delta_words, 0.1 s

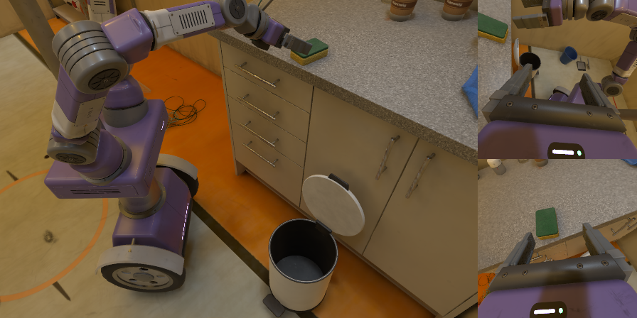R 109 431 781, 71 57 41, 50 0 -87, 94. L -87 360 931, 21 52 -83, -85 -32 -42, 94. Camera 1439, -6 75 66, 100 8 0

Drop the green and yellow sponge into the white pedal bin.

R right 13 down 6 away 41 tipaway 0 L right 0
